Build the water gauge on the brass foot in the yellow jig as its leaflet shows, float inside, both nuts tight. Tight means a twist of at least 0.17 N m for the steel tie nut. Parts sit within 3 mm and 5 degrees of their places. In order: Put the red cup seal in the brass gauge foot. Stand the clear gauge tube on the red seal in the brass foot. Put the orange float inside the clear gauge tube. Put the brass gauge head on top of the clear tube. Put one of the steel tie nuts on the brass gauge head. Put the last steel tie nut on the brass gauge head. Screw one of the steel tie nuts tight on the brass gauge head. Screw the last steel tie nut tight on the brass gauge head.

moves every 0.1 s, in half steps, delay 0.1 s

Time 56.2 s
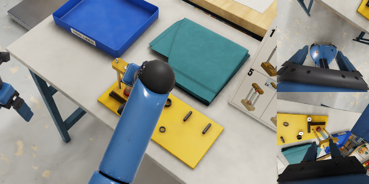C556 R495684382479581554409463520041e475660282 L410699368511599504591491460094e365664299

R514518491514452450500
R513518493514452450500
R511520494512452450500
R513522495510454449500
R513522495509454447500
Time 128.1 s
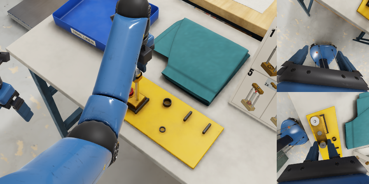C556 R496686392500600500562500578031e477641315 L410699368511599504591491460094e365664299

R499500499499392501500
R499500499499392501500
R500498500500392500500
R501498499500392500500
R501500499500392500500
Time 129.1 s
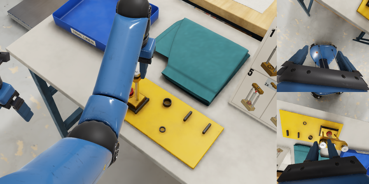C556 R496686391500600500402500518031e477641315 L410699368511599504591491460094e365664299

R499500499500392500500
R500500500500392500500
R500498500500390500500
R500498500500390500500
R500500500500392500500
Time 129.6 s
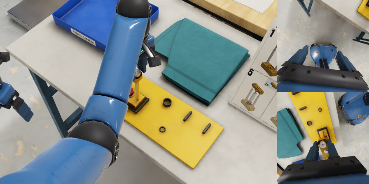C556 R496686391500600500434500425031e477641315 L410699368511599504591491460094e365664299

R500500500500392500500
R500500500500392500500
R501498499500392500500
R501498499500392500500
R500500500500392500500
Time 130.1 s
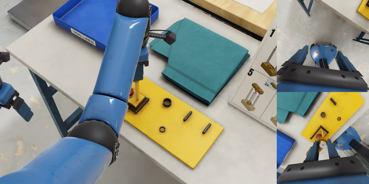C556 R496686391500600500531500405031e477641315 L410699368511599504591491460094e365664299

R499500499500398500479
R499498499500434500500
R500500500500474500500
R500500500
hold
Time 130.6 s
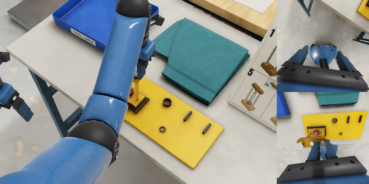C556 R496685391500600500586500448022e477641315 L410699368511599504591491460094e365664299

hold
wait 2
R500500500500546500500
R500500500500592500500
R500500500500608500500
R500500500500608500500
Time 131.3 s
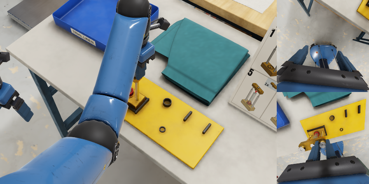C556 R496685391500600500563500423022e477641315 L410699368511599504591491460094e365664299

R500500500500608500500
R500500500500608500500
R500500500500608500500
R500500500500610500500
R500500500500610500500
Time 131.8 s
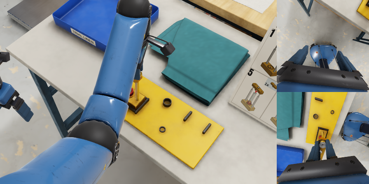C556 R496686391500600500466500406022e477641315 L410699368511599504591491460094e365664299

R500500500499608499500
R500500500499608499500
R500500500500608500500
R500500500500608500500
R500500500500608500500
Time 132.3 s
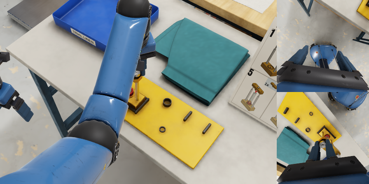C556 R496686391500600500402500481022e477641315 L410699368511599504591491460094e365664299

R500500500500608500500
R500500500500610500500
R500500500500610500500
R500500500500608500500
R500500500499608499500
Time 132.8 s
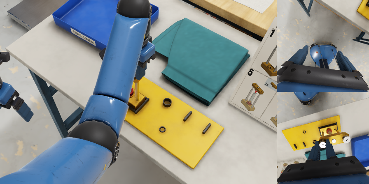C556 R496686391500600500433500575022e477641315 L410699368511599504591491460094e365664299

R500500500499610499500
R500500500500608500500
R500500500500608500500
R500500500500610500500
R500500500500608500500
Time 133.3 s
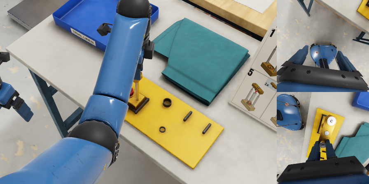C556 R496686391500600500530500595022e477641315 L410699368511599504591491460094e365664299

R500500500500608500500
R500500500500602500515
R500500500500564500509
R500500500500526500500
hold
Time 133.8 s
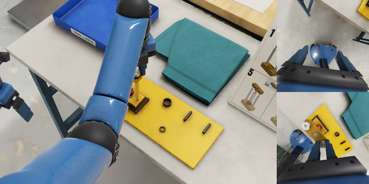C556 R496686391500600500593500537023e477641315 L410699368511599504591491460094e365664299

hold
hold
hold
hold
R500500500500454500500
R500500500500408500500
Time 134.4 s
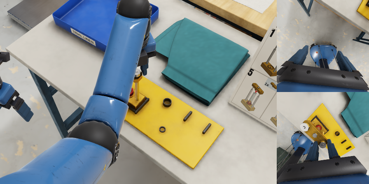C556 R496686391500600500592500539031e477641315 L410699368511599504591491460094e365664299

R500498500500394500500
R499498499500392500500
R499500499500392500500
R500500500500392500500
R500500500500392500500
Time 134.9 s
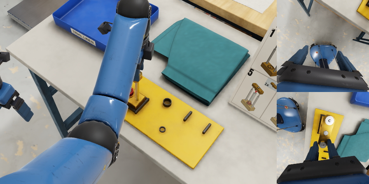C556 R496686391500600500506500600031e477641315 L410699368511599504591491460094e365664299

R500498500500392500500
R500500500500392500500
R500500500500392500500
R499500499500392500500
R499498499500392500500
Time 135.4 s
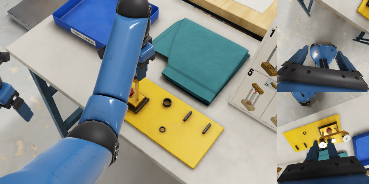C556 R496686392500600500418500557031e477641315 L410699368511599504591491460094e365664299

R500498500500392500500
R500500500500392500500
R501500499500392500500
R501500499500392500500
R500500500500392500500
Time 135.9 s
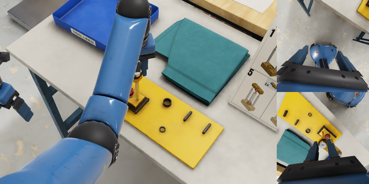C556 R496686391500600500405500468031e477641315 L410699368511599504591491460094e365664299

R500500500500392500500
R500498500500392500500
R500498500500392500500
R499498499500390500500
R499500499500398500479
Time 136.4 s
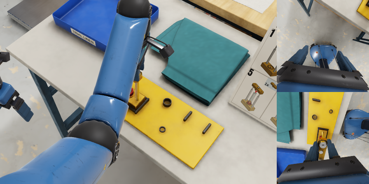C556 R496686391500600500479500402031e477641315 L410699368511599504591491460094e365664299

R500500500500436500500
R500500500500474500500
hold
hold
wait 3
R500500500500546500500
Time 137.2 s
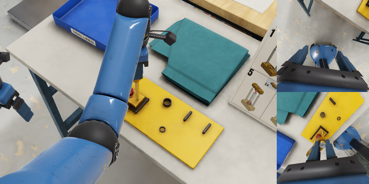C556 R496686391500600500519500402022e477641315 L410699368511599504591491460094e365664299

R500500500500592500500
R500500500501606499500
R500500500500606500500
R500500500500608500500
R500500500500608500500
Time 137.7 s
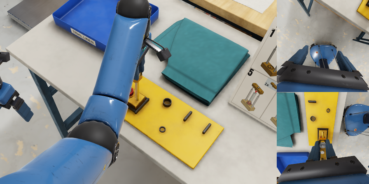C556 R496686391500600500439500421022e477641315 L410699368511599504591491460094e365664299

R500500500500606500500
R500500500500606500500
R500500500500608500500
R500500500500608500500
R500500500500608500500
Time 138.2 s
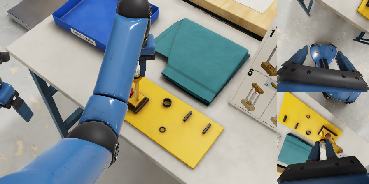C556 R496686391500600500400500501022e477641315 L410699368511599504591491460094e365664299

R500500500500608500500
R500500500500608500500
R500500500500608500500
R500498500500608500500
R500498500500606500500
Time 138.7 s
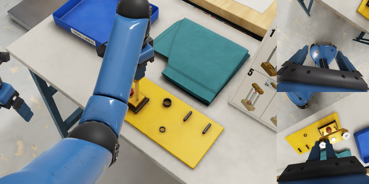C556 R496686391500600500449500586022e477641315 L410699368511599504591491460094e365664299

R500498500500606500500
R500498500500608500500
R500500500500608500500
R500500500500608500500
R500500500500608500500
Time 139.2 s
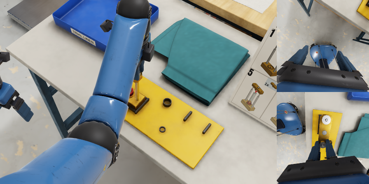C556 R496686391500600500546500589022e477641315 L410699368511599504591491460094e365664299

R500500500500600500500
R500498500500564500500
hold
hold
hold
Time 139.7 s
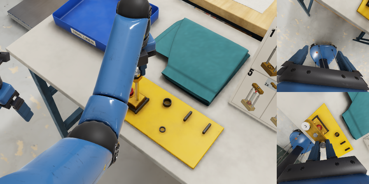C556 R496686392500600500592500540022e477641315 L410699368511599504591491460094e365664299

hold
R500500500500520500500
R500500500500536500500
R500498500500528500500
hold
hold
